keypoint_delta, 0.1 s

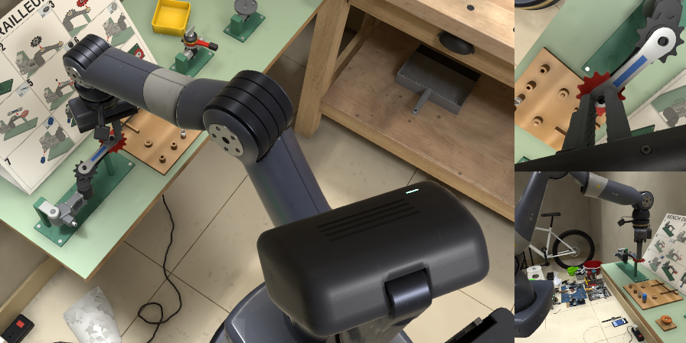R -226 1024 642, 0 100 0, -89 0 -45, 13. Base. Camera 1147, 5 87 49, 100 -6 0

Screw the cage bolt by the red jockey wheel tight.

R500500500499500502500500501 B500500500
